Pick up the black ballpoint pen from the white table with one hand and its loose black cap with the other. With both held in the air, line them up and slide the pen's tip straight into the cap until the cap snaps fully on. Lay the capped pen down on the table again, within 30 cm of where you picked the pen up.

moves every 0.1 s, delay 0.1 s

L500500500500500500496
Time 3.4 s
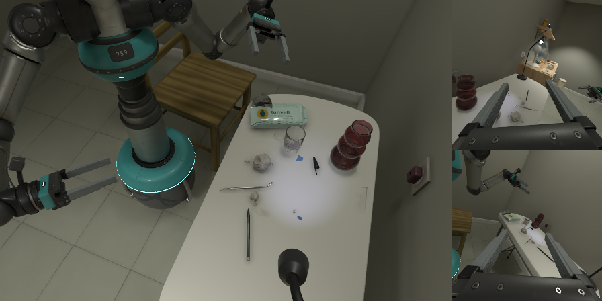C554 R436644343588508547546460421080e351647373 L531618411507507400408463491080e490666491

L499502494501500499500
L497505485503501498492
L496509474505502498500
L495513466507503497496
L493517459509503496500
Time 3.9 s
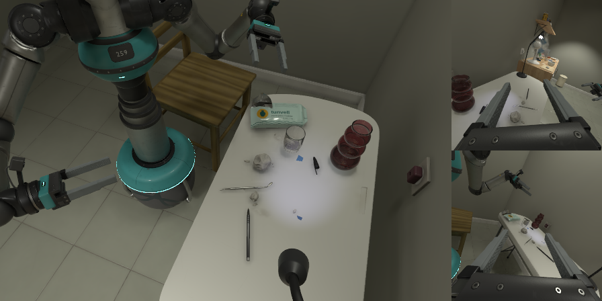C554 R436644343588508547546460421080e351647373 L530621403505512401406466491068e492665490

L493520455509503496496
L493522453509503496500
L493523453509503495496
L493524455509503495500
L494525455509503496496
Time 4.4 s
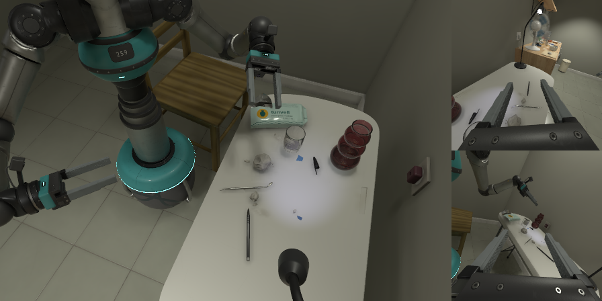C554 R436644343588508547546460421080e351647373 L526632379501528404403475492059e505660483

L494526455509502496500e517495467
L495527456509502496496
L495528457509503496500
L495529458509503496496
L495531458509503496500
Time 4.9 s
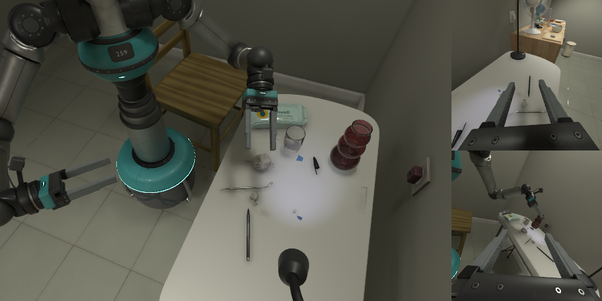C554 R436644343588508547546460421080e351647373 L522646355498543410402483495048e514657467

L495532459509503496496
L495533460509503495500
L495535461509503495497
L496538463510504495500
L496539466511504495500
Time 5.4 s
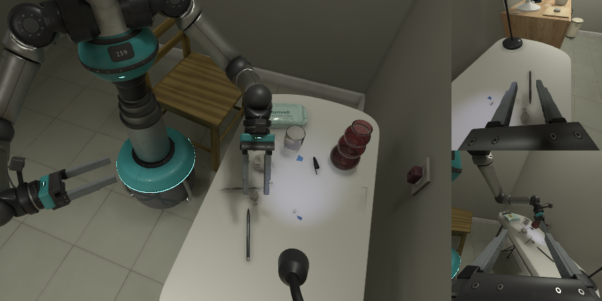C554 R436644343588508547546460421080e351647373 L519664333497558418400493499040e513656446

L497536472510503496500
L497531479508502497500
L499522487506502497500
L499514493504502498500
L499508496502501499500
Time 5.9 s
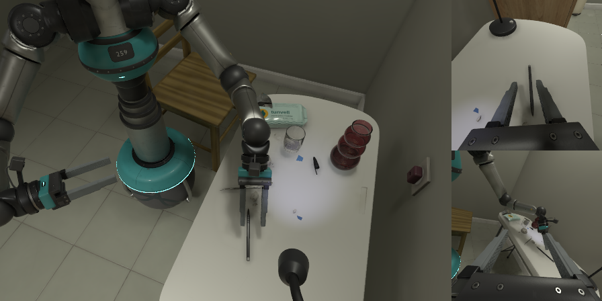C554 R436644343588508547546460421080e351647373 L517679321497570428400499504040e509653430

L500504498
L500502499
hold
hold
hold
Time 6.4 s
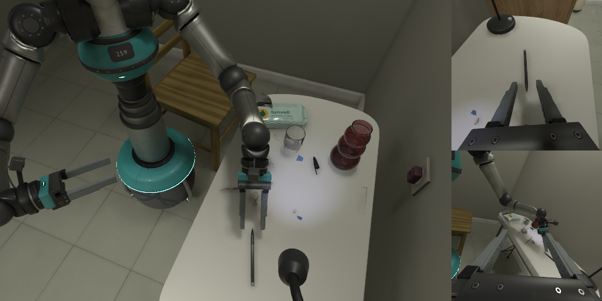C554 R436644343588508547546460421080e351647373 L517681321497570429400500505040e508652429

hold
hold
L500500493500500500494
L499500486500500500489
L499501480
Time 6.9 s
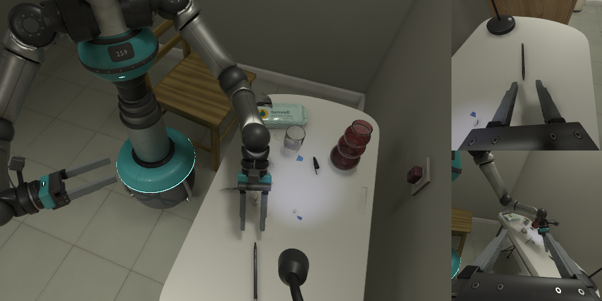C554 R436644343588508547546460421080e351647373 L517681319496570429400500505034e508652428

L499502477500501500494
L499506476
L499511479500501500497
L500513488
L501512495
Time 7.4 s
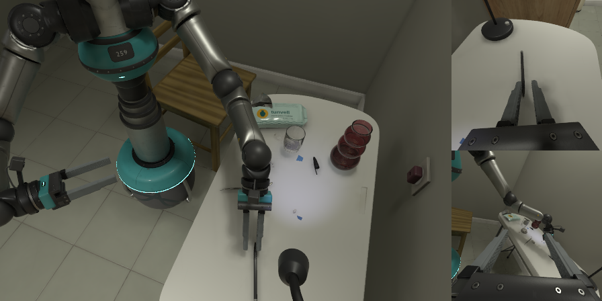C554 R436644343588508547546460421080e351647373 L516685307495571429400499507021e503646416

L501509500
L499506500
L499506501
hold
hold
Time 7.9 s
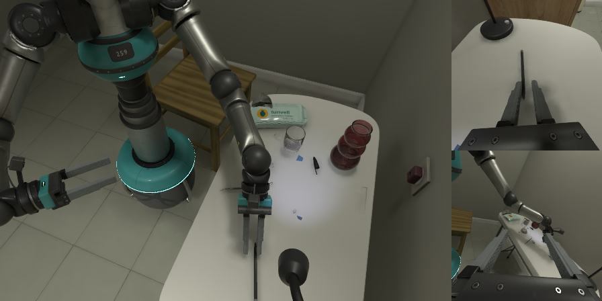C554 R436644343588508547546460421080e351647373 L516687306495570428400500507021e502646415

L500501501502500500500
L500496499
L503495492
L505497487
L504503490
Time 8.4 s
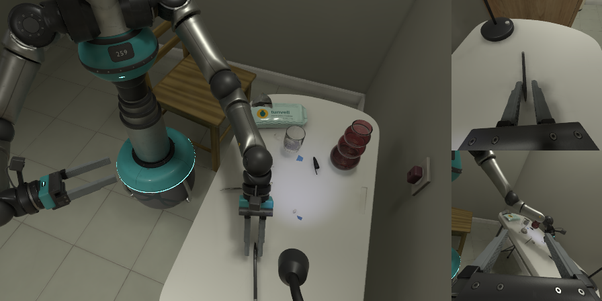C554 R436644343588508547546460421080e351647373 L517686304495571430400500507021e502644413

L503506495
L502506499
L500504499
hold
hold
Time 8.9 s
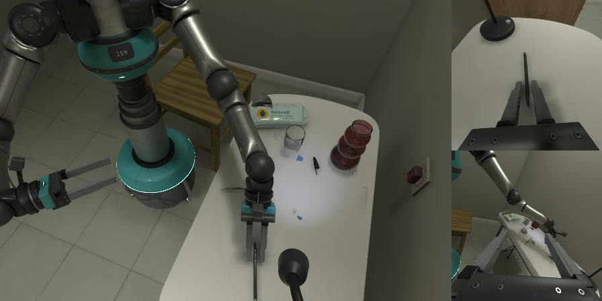C554 R436644343588508547546460421080e351647373 L517689302495571430400500507021e500640409

hold
L500502500
L500504500500500500479
L499503500
hold
hold
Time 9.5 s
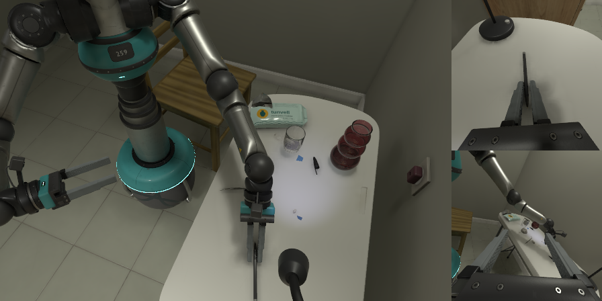C554 R436644343588508547546460421080e351647373 L517689302495571429400500507008e500640409

hold
hold
hold
L500498502
L499494504500501500500
L498490506500505500500
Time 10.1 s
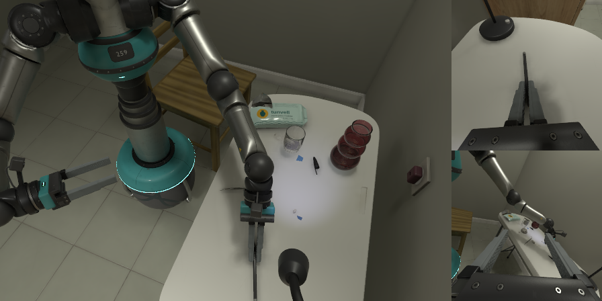C554 R436644343588508547546460421080e351647373 L517688302495571430400500507007e500641409

L496491508500509500500
L494492512500512500500
L492493516500515500500
L492493520501517501500e508503509
L490494523501518501500
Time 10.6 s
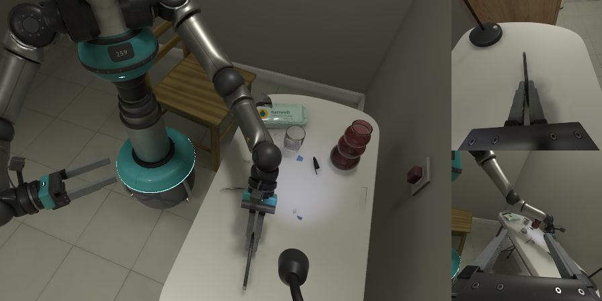C554 R436644343588508547546460421080e351647373 L514683309481571432404501527007e504642414

L489496525500519500500
L489497527500519500500
L489499528501519501500
L489501528501518501500
L490503528500518500500
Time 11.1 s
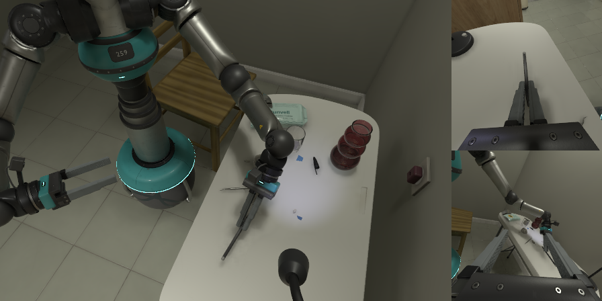C554 R436644343588508547546460421080e351647373 L509682323459571442418500558007e509644420

L490505528500519500500
L491506525501518501500
L491508523501518501500
L493508518501516500500
L496507514500513500500
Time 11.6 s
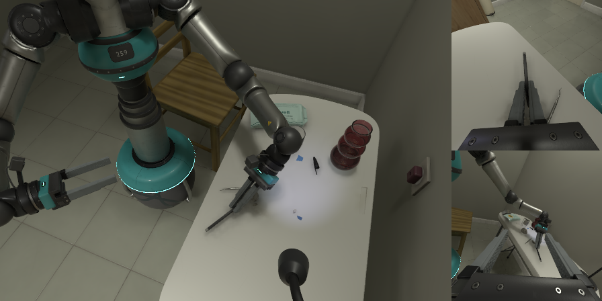C554 R436644343588508547546460421080e351647373 L504685336442570459442500581007e512644424

L497508510500509500500
L498510507501506500500
L498509504
L499506501
L500505501
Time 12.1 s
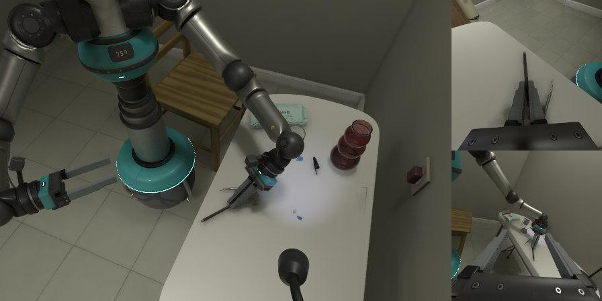C554 R436644343588508547546460421080e351647373 L503688340438570466452500588007e512643422

hold
hold
L500500500500500500500
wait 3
L500500499500500500519
hold
hold
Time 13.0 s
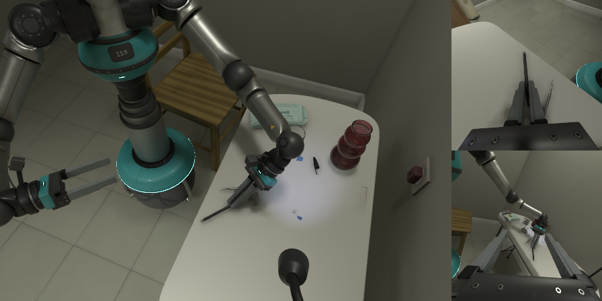C554 R436644343588508547546460421080e351647373 L503688340437570466452500588012e512643422

hold
L501499501
L502496502
L503490503500499499514
L504481503
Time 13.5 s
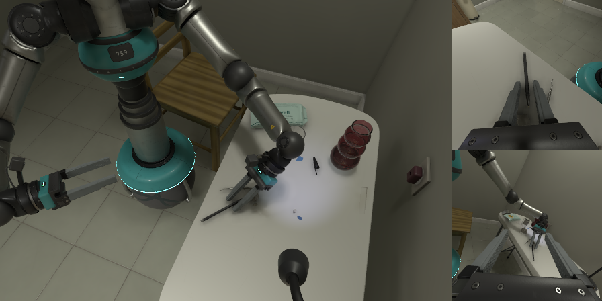C554 R436644343588508547546460421080e351647373 L503688340437570466452500588026e512643422

L505478504
L503482502
L502489501
L501495501
L501498500
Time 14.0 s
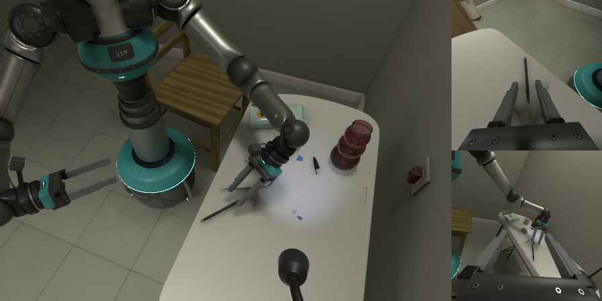C554 R436644343588508547546460421080e351647373 L505679342438571466452501588040e515641424

hold
hold
hold
R509503499500501503495 L508500505501496500500
R519506499500502506490 L518500510502490500500
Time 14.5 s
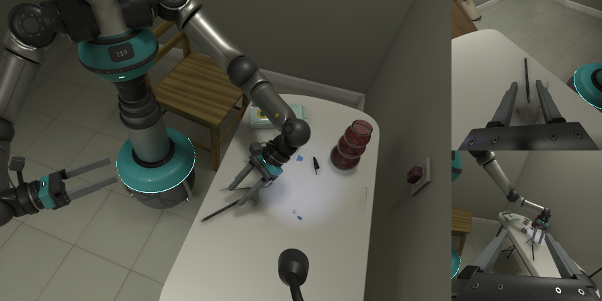C554 R436644343588508547546460421080e351647373 L506678342438571465451500587040e515641424

R530508498501503509500 L529500515503485499500
R536511497501505511484 L535500518504482498500
R542514497501505513500 L542500522504480498500
R545516497501505514479 L546500524504478498500e511502532
R545517496501506514500 L546500524504478498500e509501529
